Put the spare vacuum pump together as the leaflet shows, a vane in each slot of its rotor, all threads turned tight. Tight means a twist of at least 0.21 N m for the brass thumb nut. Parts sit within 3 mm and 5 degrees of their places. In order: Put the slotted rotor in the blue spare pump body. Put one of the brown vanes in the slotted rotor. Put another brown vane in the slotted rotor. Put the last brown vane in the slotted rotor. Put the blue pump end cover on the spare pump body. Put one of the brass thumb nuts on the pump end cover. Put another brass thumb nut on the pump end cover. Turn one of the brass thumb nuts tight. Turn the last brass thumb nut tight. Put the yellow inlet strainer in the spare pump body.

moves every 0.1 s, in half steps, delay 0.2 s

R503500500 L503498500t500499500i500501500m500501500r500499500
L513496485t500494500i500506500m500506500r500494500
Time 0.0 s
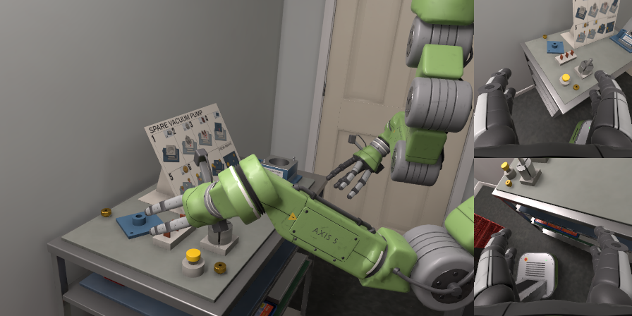C521 R585623524432572482499524597126t518426647i518574647m482574647r482426647e606579461 L482593418460556573586495551126t518574647i518426647m482426647r482574647e579586374

L528490461t500488500i500512500m500512500r500488500
L550492432t500488500i500512500m500512500r500488500
L567500408t500491500i500511500m500511500r500489500
L574510398t500494500i500511500m500511500r500489500
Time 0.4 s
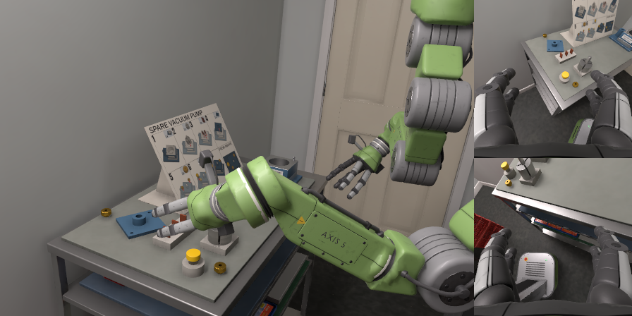C521 R585623524433572482499524597126t518426647i518574647m482574647r482426647e606579461 L489592408459556573586495551108t518562647i518438647m482438647r482562647e584587372

L573518400t500495500i500511500m500511500r500489500
L563518414t500495500i500511500m500511500r500489500
L548514434t500494500i500511500m500511500r500489500
L528508458t500493500i500511500m500511500r500489500
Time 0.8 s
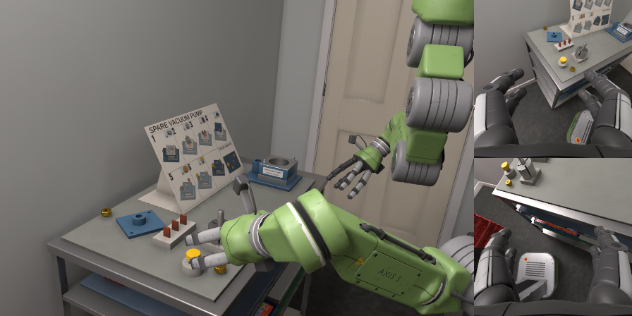C521 R585623524432572482499524597126t518426647i518574647m482574647r482426647e606579461 L502594391459555573586495552091t518556647i518449647m482449647r482551647e595588370

L512504484t500492500i500511500m500511500r500489500
Lt500491500i500512500m500512500r500488500
Lt500491500i500511500m500511500r500489500
Lt500491500i500505500m500505500r500495500
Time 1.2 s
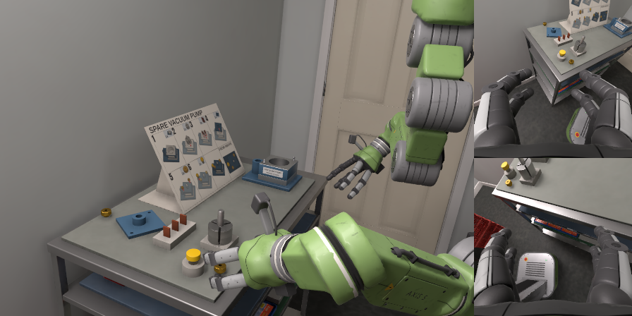C521 R585623524432572482499524597126t518426647i518574647m482574647r482426647e606579461 L506596385460555573586495551069t518547647i518462647m482462647r482538647e596588370

Lt500490500i500505500m500505500r500495500
Lt500489500
L504498498t500492499i500515497m500515497r500485497
Lt500498500i500501500m500501500r500499500
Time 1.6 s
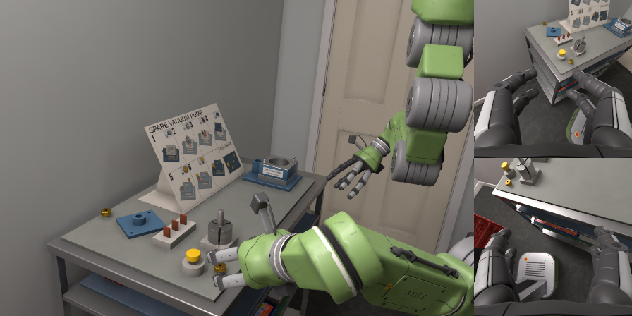C521 R585623524432572482499524597126t518426647i518574647m482574647r482426647e606579461 L506596385460556573586495551048t518533647i518470647m482470647r482531647e596588370

Lt500494499i500506499m500506499r500494499
Lt500499500i500494501m500494501r500506501
hold
B501500499
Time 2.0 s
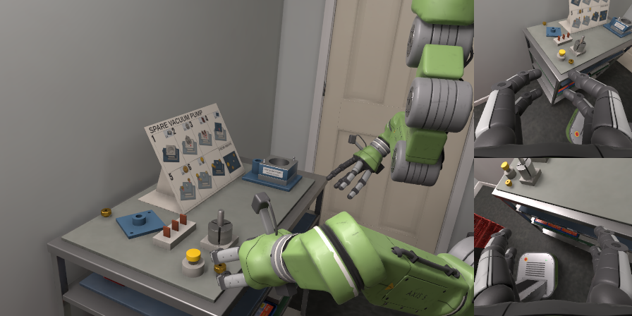C521 R585623524432572482499524597126t518426647i518574647m482574647r482426647e606579461 L506595385460556573586495551038t518528646i518475646m482475646r482525646e596588370

B505501490
B512503476
B521505459
B528506446
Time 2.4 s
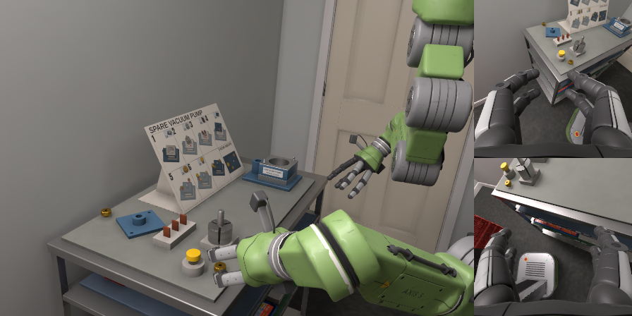C521 R587623525432571484502524597126t518426647i518574647m482574647r482426647e605579461 L504595389462555574587495549043t518530646i518471647m482471647r482529647e593588370

B534507436
B537507430
B538507428
B536507430
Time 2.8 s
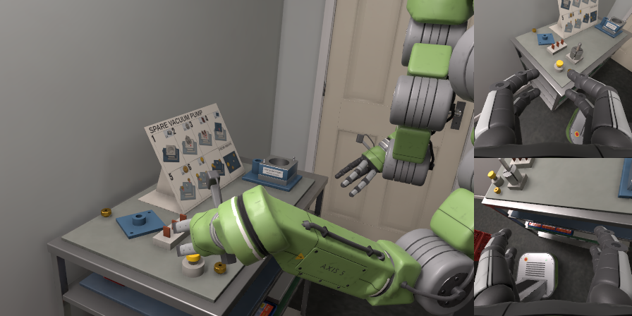C521 R591623528430572497519523595126t518426647i518574647m482574647r482426647e599579463 L485596409476555580595495532043t518530646i518470647m482470647r482530647e570588376

B533507437
B527506447
R506498499 B520504461
B511502477
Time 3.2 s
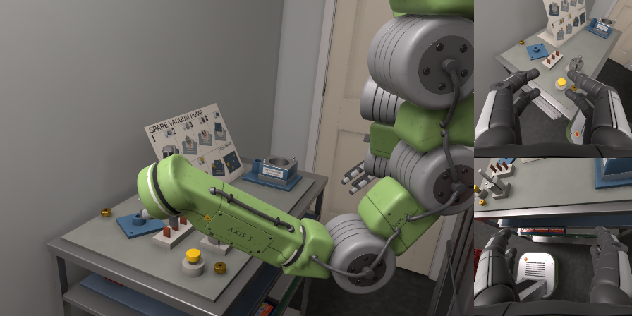C521 R596623532431572509537524590126t518426647i518574647m482574647r482426647e593579466 L470596434491556583599495514043t518530646i518470647m482470647r482530647e549588385

hold
hold
hold
hold
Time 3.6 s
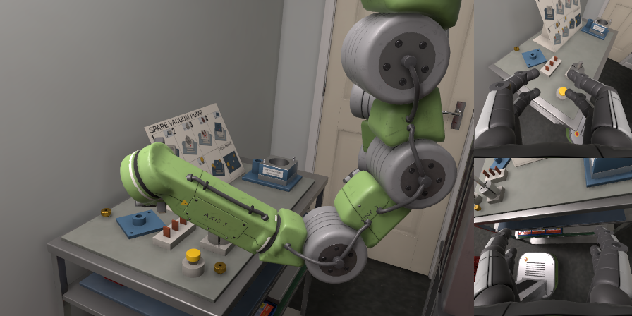C521 R598623533431572512540524588126t518426647i518574647m482574647r482426647e592578467 L469596440494556583599495510043t518530646i518470647m482470647r482530647e545588388

hold
hold
hold
hold
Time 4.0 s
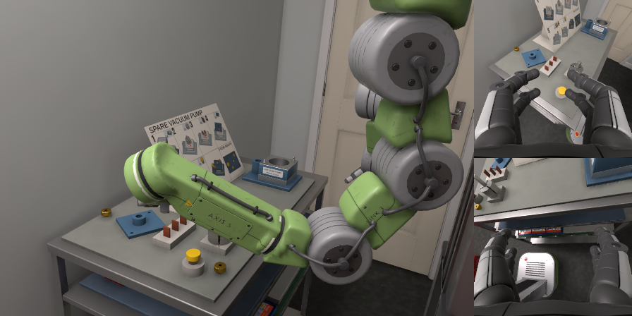C521 R599623532431572512540524588126t518426647i518574647m482574647r482426647e592579467 L469595440494556583599495510043t518530646i518470647m482470647r482530647e544588388

hold
hold
R503502500 L503500500
R501512498e500514500 L501512498e500514500
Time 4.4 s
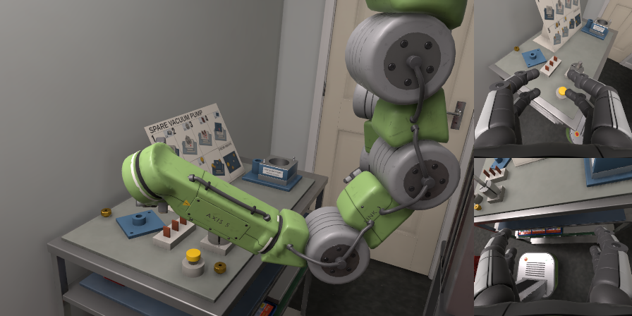C521 R598623533431572512540524588126t518426647i518574647m482574647r482426647e592579467 L469595440494556583599495510043t518530646i518470647m482470647r482530647e544588388

R500528500e500530500 L500530500e500530500
R500544500e500542500 L500544500e500542500
R500554500e500548500 L500552500e503546500
R501554498e500550500 L503552500e503548500
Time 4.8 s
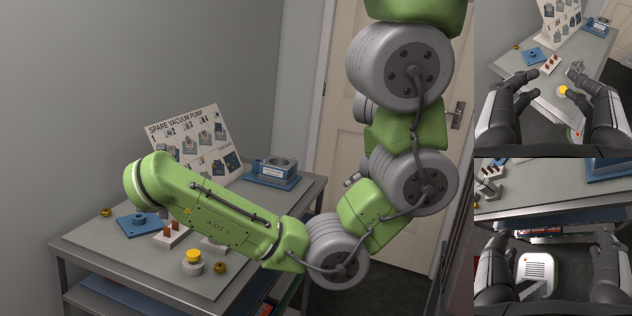C521 R598629533431572512540524588126t518426647i518574647m482574647r482426647e592584467 L469601440494556583599495510043t518530646i518470647m482470647r482530647e544593388

R503548500e500548500 L503548500e502548501
R503544500e500546500 L503544500e500546500
R501540498e500544500 L501540498e498544499
R501528498e498534499 L501526498e496538499
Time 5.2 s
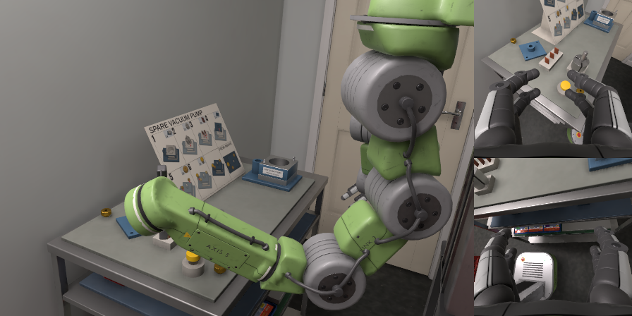C521 R599640533431571512540524588126t518426647i518574647m482574647r482426647e592594467 L469612440494556583599495510043t518530646i518470647m482470647r482530647e545603388

L501510498
hold
hold
hold
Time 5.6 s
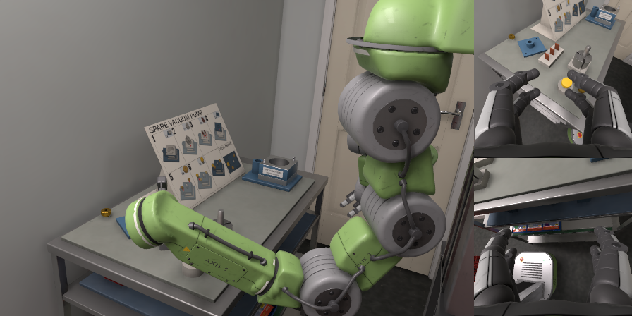C521 R598643533431572512540524588126t518426647i518574647m482574647r482426647e592598467 L469615440494556583599495510043t518530646i518470647m482470647r482530647e544608388

hold
L502478494
L502454487
L505428476
L508412469
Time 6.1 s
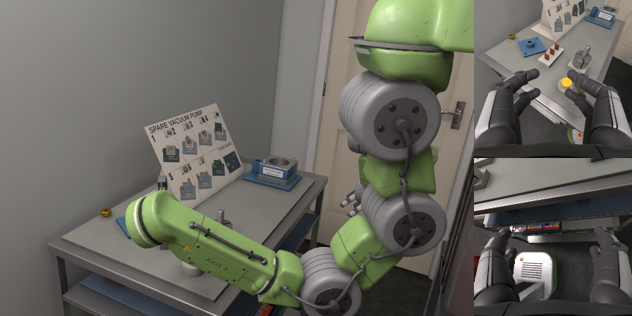C521 R598643533431572512540524588126t518426647i518574647m482574647r482426647e592599467 L469612439494556583599495510044t518530646i518470647m482470647r482530647e543607388

L508406466
L508412469
L506430475
L503448482
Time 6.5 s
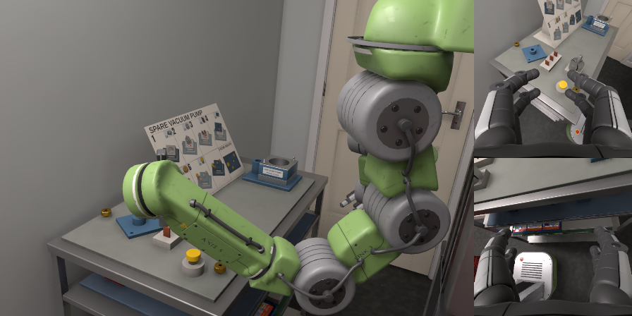C521 R599643533431572512540524588126t518426647i518574647m482574647r482426647e592599467 L470595433494556583599495511044t518530646i518470647m482470647r482530647e538600386

L501470491
hold
hold
L503500500
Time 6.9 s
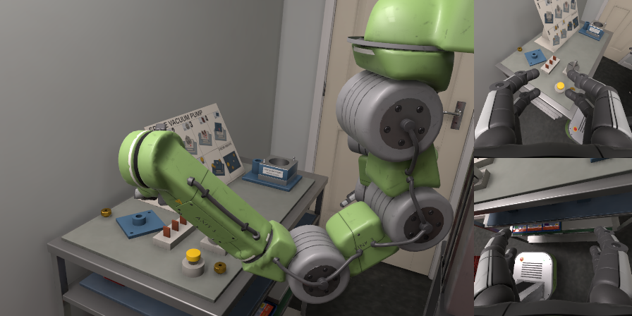C521 R599643533431572512540524588126t518426647i518574647m482574647r482426647e592599467 L470585430494556583599495510044t518530646i518470647m482470647r482530647e536596386

L503500500
R500510500e500512500 L503510500e497514500
R500526500e500528500 L503526500e496530499
R500540500e500542500 L500540500e497542500
R501542498e500544500 L500542500e497544500
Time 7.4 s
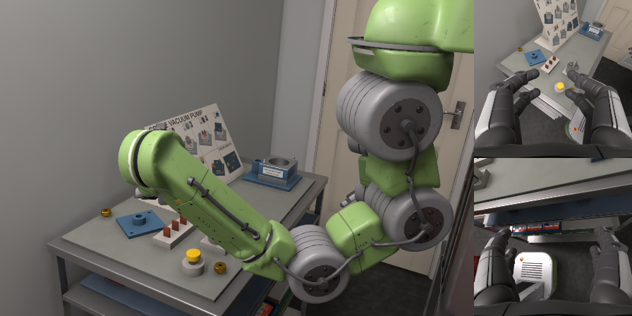C521 R598646533431572512540524588126t518426647i518574647m482574647r482426647e592601467 L471588430494556583599495510044t518530646i518470647m482470647r482530647e536599386

R501536498e500536500 L500536500e498538499
R503520500e500520500 L503520500e500522500
hold
hold
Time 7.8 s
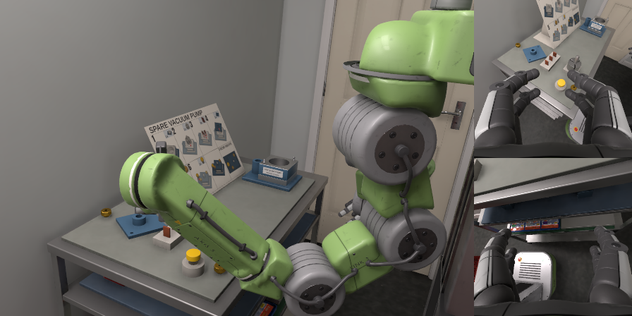C521 R598653532431572512540524588126t518426647i518574647m482574647r482426647e592609467 L470595430494556583599495510044t518530646i518470647m482470647r482530647e536606386

L501500498
hold
R500500500
R500494500e500494500 L500492500e500492500
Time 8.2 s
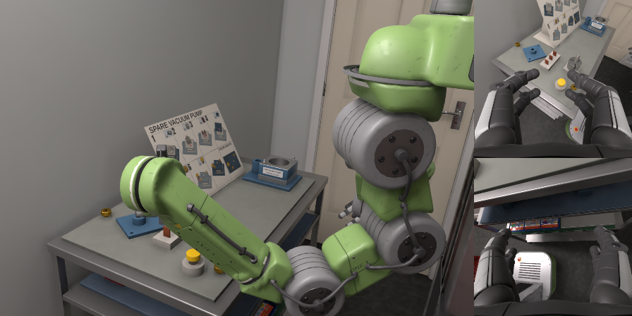C521 R599653533431572512540524588126t518426647i518574647m482574647r482426647e592608467 L471596430494556583599495510044t518530646i518470647m482470647r482530647e536606386

R500478500e500480500 L503478500e500478500
R501462498e500464500 L503462500e500464500
R503456500e500456500 L503456500e500456500
R503462500e500458500 L501460498e500458500
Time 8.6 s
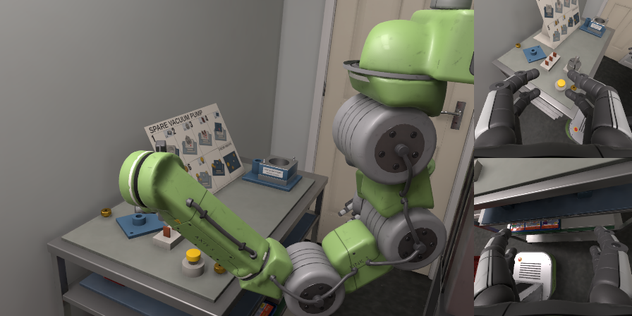C521 R598649533431572512540524588126t518426647i518574647m482574647r482426647e592605467 L471591430494556583599495510044t518530646i518470647m482470647r482530647e536602386

R501476498 L501474498e500472500
hold
hold
hold
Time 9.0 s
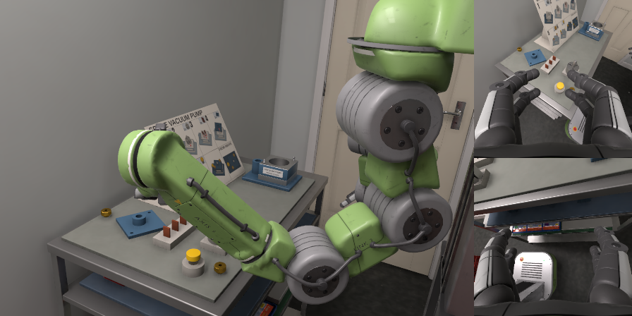C521 R598643532431572512540524588126t518426647i518574647m482574647r482426647e592598466 L471586430494556583599495510044t518530646i518470647m482470647r482530647e536596386

hold
L503498500
R495496504500494497500t500505500i500495500m500495500r500505500
R482492511498482493500t500510500i500490500m500490500r500510500
R460484520497464488500t500512500i500489500m500489500r500511500
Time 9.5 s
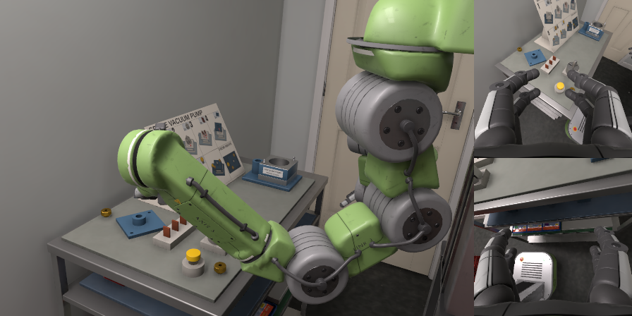C521 R598643532431572512540524589126t518426647i518574647m482574647r482426647e592598467 L471586430494556583599495510044t518530646i518470647m482470647r482530647e536596386

R434476529497446480500t500510500i500489500m500489500r500511500
R410472531501434476500t500507500i500489500m500489500r500511500
R390468529504428474500t500505500i500489500m500489500r500511500
R376468521507426473500t500505500i500489500m500489500r500511500
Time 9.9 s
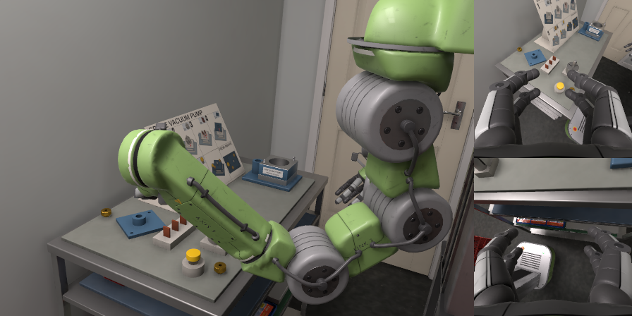C521 R588640537440579491515522596105t518440647i518560647m482560647r482440647e599596472 L471586430494556583599495510044t518530646i518470647m482470647r482530647e536596386

R370472509512430477500t500506500i500490500m500490500r500510500
R369476493515434479500t500507500i500496500m500496500r500504500
R371480480517440483500t500508500i500496500m500496500r500504500e468472536 Le500502500
R373486467517444487500t500502500i500497500m500497500r500503500
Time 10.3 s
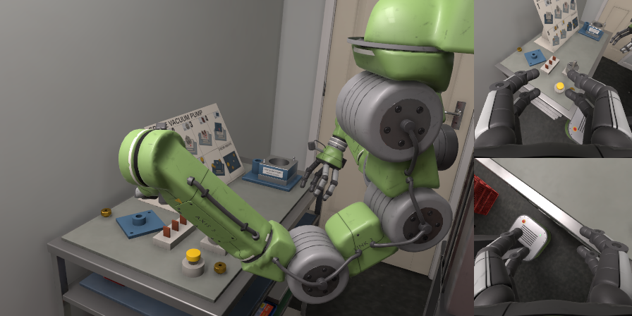C521 R563635539467590471468518593085t518446647i518548647m482548647r482452647e598591484 L471586430494556583599495510044t518530646i518470647m482470647r482530647e536596386

R377490455517446490500t500509500i500479498m500479498r500521498
R383494444519448491500t500501500i500499500m500499500r500501500
R387494435519450494500t500505499i500495499m500495499r500505499
R394496425517454497500t500500499i500509500m500509500r500490500
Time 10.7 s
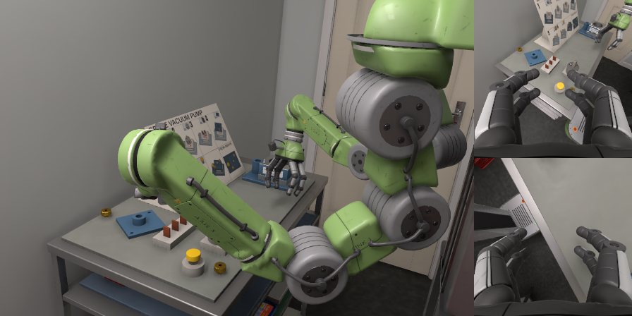C521 R537632532489596473435514575067t518454647i518538647m482538647r482462647e588588489 L470586430494556583599495510044t518530646i518470647m482470647r482530647e536596386

R401498415516456499500i500506500m500506500r500494500
R408500408517456500500t500499500
R416500401518458503500
R427498397515460503500
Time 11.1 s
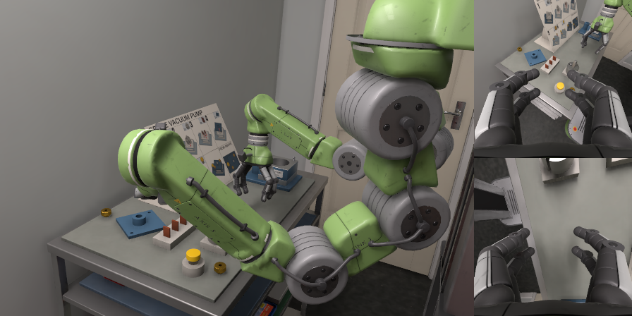C521 R515632516500599484414508550072t518456646i518543647m482543647r482456647e578588488 L470586430494556583599495510044t518530646i518470647m482470647r482530647e536596386

R439498401515464503500
R453498411512470504500
R468498429508476503500
R479498450505484504500
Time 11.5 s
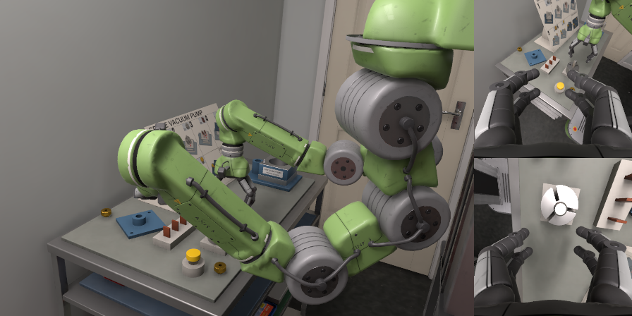C521 R500632496502600496403503525074t518455646i518545647m482545647r482455647e571589482 L470586430494556583599495510044t518530646i518470647m482470647r482530647e536596386

R488498472502490504500
R496500485
hold
hold
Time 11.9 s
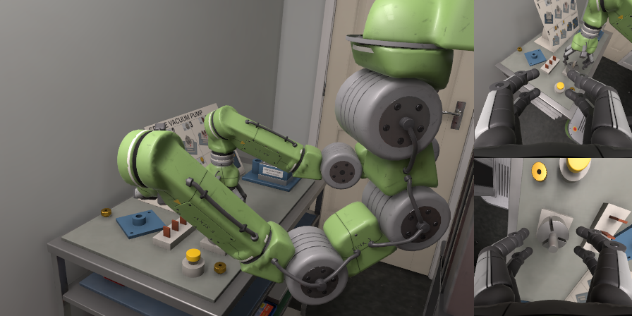C521 R495632486500600500401500514074t518455646i518545647m482545647r482455647e569590479 L470586430494556583599495510044t518530646i518470647m482470647r482530647e536596386

hold
hold
hold
R504498501
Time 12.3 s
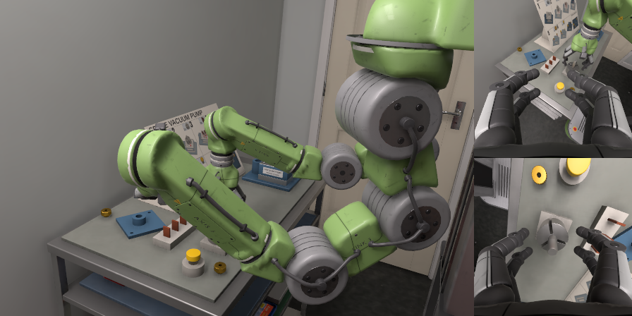C521 R495632486500600500401500514074t518455646i518545647m482545647r482455647e569590479 L470586430494556583599495510044t518530646i518470647m482470647r482530647e536596386

hold
hold
R503498502
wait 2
R504508508
R506518519
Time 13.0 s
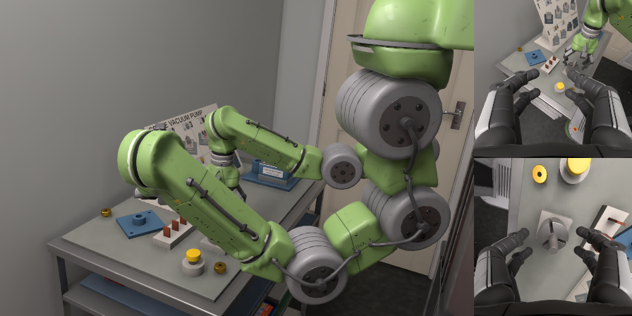C521 R495632486500600500401500514074t518455646i518545647m482545647r482455647e569590479 L470586430494556583599495510044t518530646i518470647m482470647r482530647e536596386

R505526516
R503530510t500503500i500498500m500498500r500502500
R503530502t500508500i500492500m500492500r500508500
R503528500t500512500i500488500m500488500r500512500
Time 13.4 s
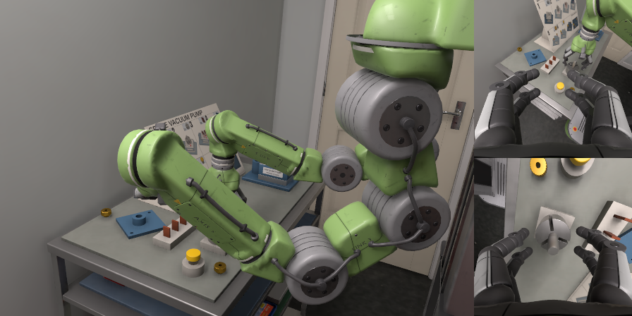C521 R496637489500600499401500514073t518455646i518545647m482545647r482455647e570592480 L470586430494556583599495510044t518530646i518470647m482470647r482530647e536596386

R501516498t500512500i500488500m500488500r500512500
R500504500502500501500t500512500i500488500m500488500r500512500
R503500500t500505499i500493499m500493499r500506499
Rt500519495i500474493m500475493r500526493
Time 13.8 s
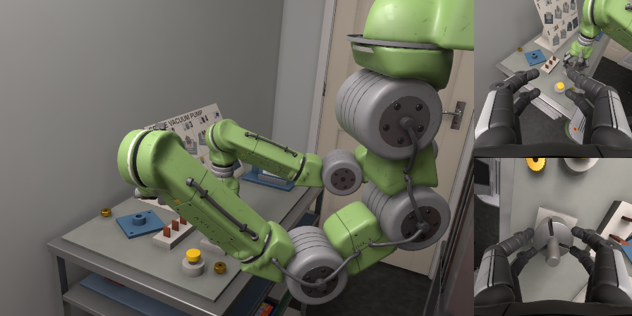C521 R496641489500600500401500514055t519464647i518536647m482535647r482465647e571594480 L471586430494555583599495510044t518530646i518470647m482470647r482530647e536596386

Rt500531489i500457482m500458482r500542482
R502500501t500535487i500451478m500452478r500547478
hold
Rm500454479
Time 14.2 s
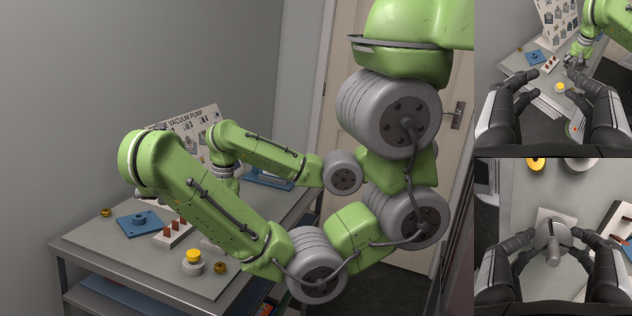C521 R496641489500600500401500514052t519467646i518535646m482533646r482467646e571594480 L470586430494556583599495510044t518530646i518470647m482470647r482530647e536596386

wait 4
R502498501500500500500
hold
hold
R503490500
R503482500
R500472500
R500462503
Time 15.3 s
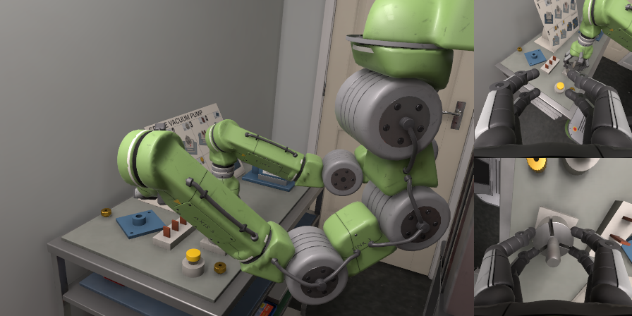C521 R496640489501600500401501514052t520467646i518535646m482533646r482467646e571594480 L470586430494556583599495510044t518530646i518470647m482470647r482530647e536596386

R507458510502508501500
R517450525500518500500
R526452549500528500500
R532456571499538502500
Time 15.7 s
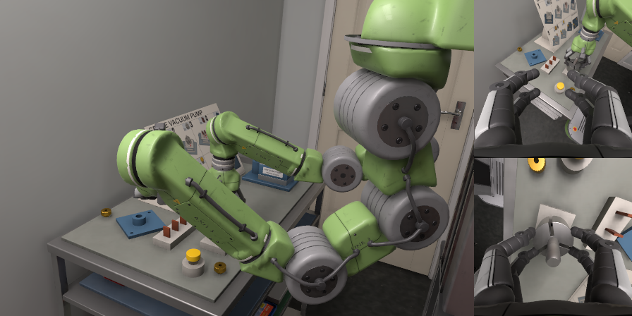C521 R497634492500600500402500520052t520467646i518535646m482533646r482467646e571590480 L470586430494556583599495510044t518530646i518470647m482470647r482530647e536596386

R541464590500546500500
R549462603500552500500
R553466611500554500500
R556468613500556500500
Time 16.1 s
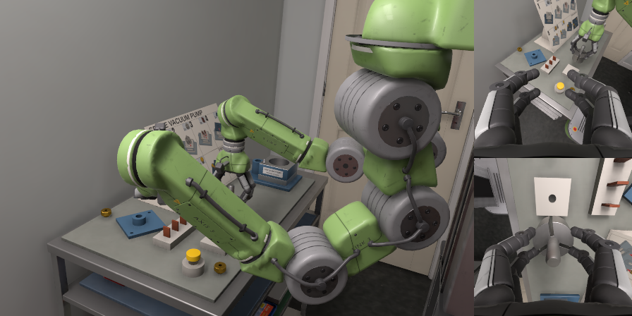C521 R505627509500600499413500550052t520467646i518535646m482533646r482467646e575586485 L470586430494556583599495510044t518530646i518470647m482470647r482530647e536596386

R555470612503556500500
R555472612503556500500i501452478m501454479r501545479
R553474613501556498500
R555474615500556500500
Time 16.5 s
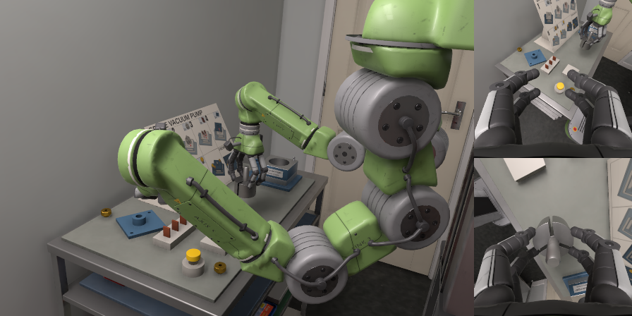C521 R517622536500600499444501583052t520467646i518535646m482533646r482467646e578581491 L470586430494556583599495510044t518530646i518470647m482470647r482530647e536596386

R555474615502556501500i501452478m501454479r501545479
R555474615503558500500i501452478m501454479r501545479e493486557
R555476615503558500500i501452478m501454479r501545479e491486563
R553478613503556500500i501452478m501454479r501545479
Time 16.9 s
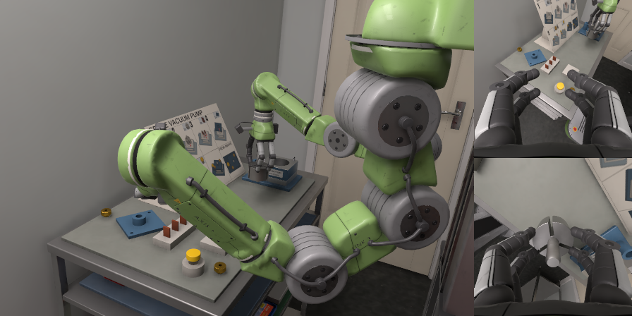C521 R527619557500600499477501597052t520467646i518535646m482533646r482467646e577576502 L470586430494556583599495510044t518530646i518470647m482470647r482530647e536596386

R552478612503556500500i501452478m501454479r501545479
R553480611503554500500i501452478m502454479r502545479
R550484604503552500500i502452478m502454479r502545479
R544486592503546500500i502452478m502454479r502545479
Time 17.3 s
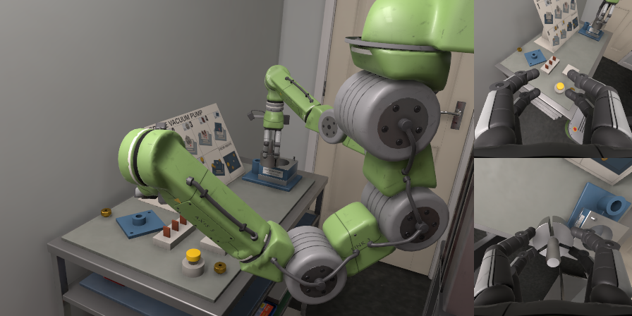C521 R538617582500600498518501598052t520467646i518535646m482533646r482467646e576571517 L470586430494556583599495510044t518530646i518470647m482470647r482530647e536597386

R537490579503540500500i502452478m502454479r502545479
R530494564504534501500i502452478m502454479r502545479
R521502545504526501500t498533487i502452478m502454479r502545479e502500538 Le497498500
R515508531503520500500i502452478m502454479r502545479e501506526
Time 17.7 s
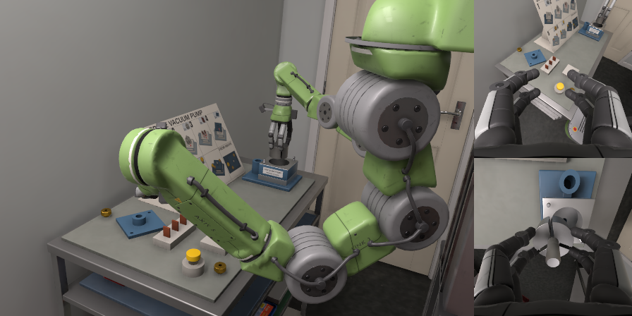C521 R547618599500600498547501588052t520467646i518535646m482533646r482467646e577566530 L471586431494556583599495510044t518530646i518470647m482470647r482530647e536597386

R505512514i502452478m502454479r502545479e498504513
R502512501i502452478m502454479r502545479e499510504 Le497498500
R498508496i502452478m502454479r502545479e500510497
R499504494502500501500i502453478m502454479r502545479
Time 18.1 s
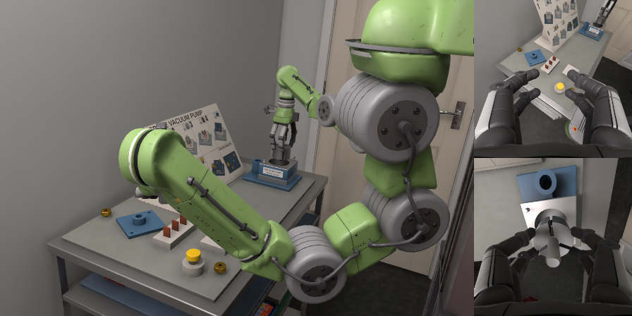C521 R549622604500600499555501584052t519466646i518535646m482533646r482467646e577568533 L471586431494556583599495510044t518530646i518470647m482470647r482530647e536596385

Ri502453478m502454479r502545479
Ri502452478m502454479r502545479
Ri502452478m502454479r502545479
Ri502452478m502454479r502545479
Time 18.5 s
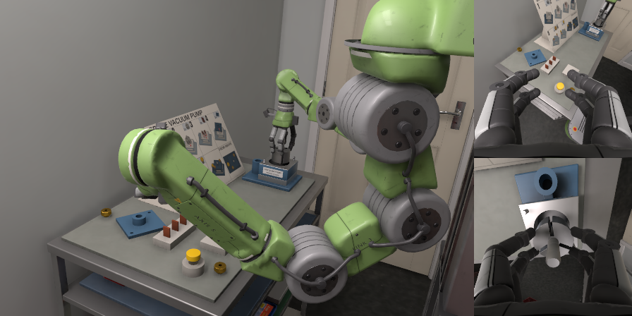C521 R549624604500600499555501584052t519466646i518535646m482533646r482467646e577569533 L471586431494556583599495510044t518530646i518470647m482470647r482530647e536596386

Ri502453478m502454479r502545479
Ri502453478m502454479r502545479
R499488494i502452478m502454479r502545479
R499486492i502452478m502454479r502545479
Ri502452478m502454479r502545479
Ri502453478m502454479r502545479
Ri502453478m502454479r502545479
